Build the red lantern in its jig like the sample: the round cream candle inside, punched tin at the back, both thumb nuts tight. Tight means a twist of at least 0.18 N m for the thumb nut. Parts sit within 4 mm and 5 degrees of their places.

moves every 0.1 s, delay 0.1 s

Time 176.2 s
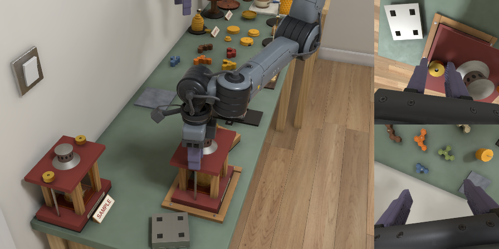C537 R494650626500600500529500404094e582606633 L502675448500600500518500598033e566616497

L500498500
L500491499
L500483499500498500500
L499479501500489500500
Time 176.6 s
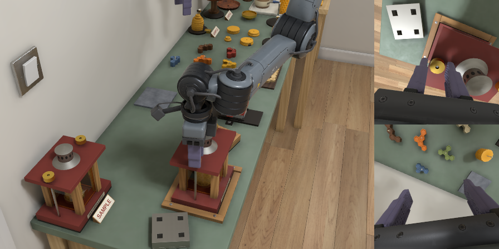C537 R494651626500600500529500404094e582606633 L503672448500600500518500598033e564616499

L500478500500478500527
L504473496500467500500
L505473493500467500500e493497514
L503485496500481500500
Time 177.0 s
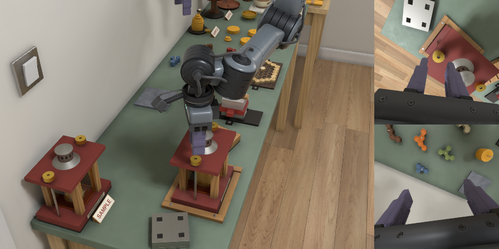C537 R494650626500600500529500404094e582606633 L503661447499600500480500598033e556614509

hold
hold
hold
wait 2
L496500489
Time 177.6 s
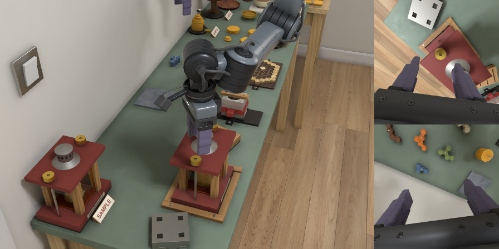C537 R494650626500600500529500404094e582606633 L504659447500600500470500595060e556614510

L492500476
L488499465
L486499459
L485499457
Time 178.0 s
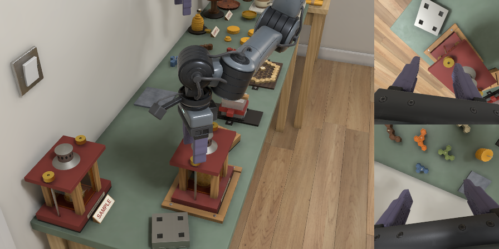C537 R494650626500600500529500404094e582606633 L500659435500600500470500595060e551613496

L486499460
L490500470e492491466
L493500481e493492476
L496500491e496495487
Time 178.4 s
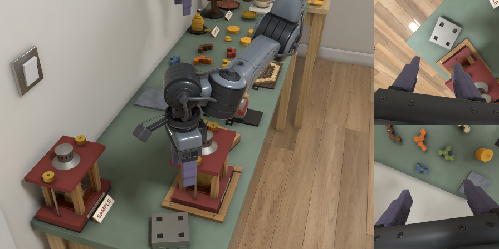C537 R494650626500600500529500404094e582606633 L495659420500600500470500595060e548610483

Le499499496
hold
hold
hold
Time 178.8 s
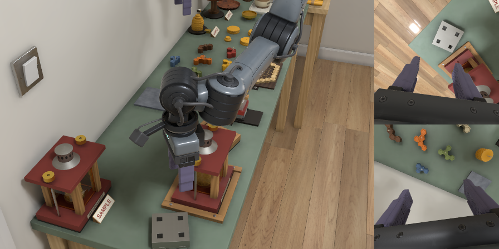C537 R494650626500600500529500404094e582606633 L494659418500600500470500595060e547608480

hold
hold
hold
hold
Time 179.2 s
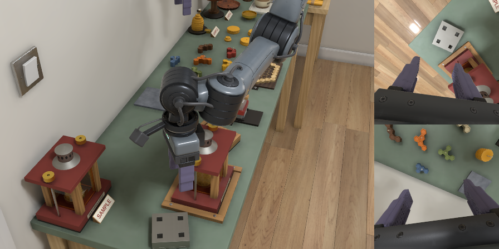C537 R494650626500600500529500404094e582606633 L494659418500600500470500595060e547608480

hold
hold
hold
hold
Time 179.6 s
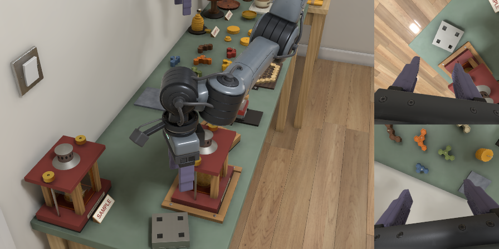C537 R494650626500600500529500404094e582606633 L494659418500600500470500595060e547608480

done
